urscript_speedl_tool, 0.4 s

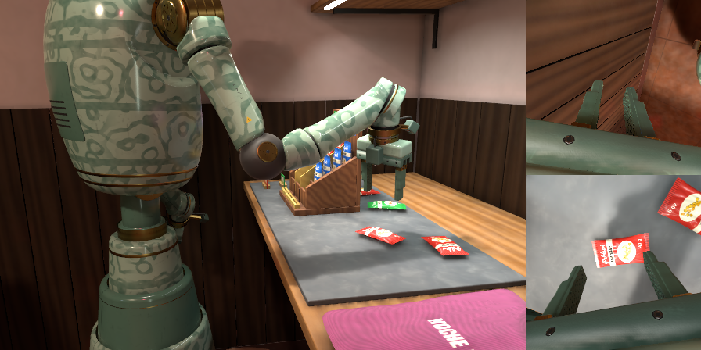R 269 250 923, 7 99 16, 67 7 -74, 70. L -314 532 1348, -25 80 55, -5 56 -83, 26. Base. Camera 1179, 0 22 98, 100 2 0

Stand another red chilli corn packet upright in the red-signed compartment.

speedl(in_tool([-0.012, -0.059, 0.057, -0.41, -0.03, 1.67]), a=5) # right
rq_move(92) # right
speedl(in_tool([0.000, 0.000, 0.000, 0.00, 0.00, 0.00]), a=5) # left
rq_move(194) # left
set_base([0.000, 0.000, 0.000])
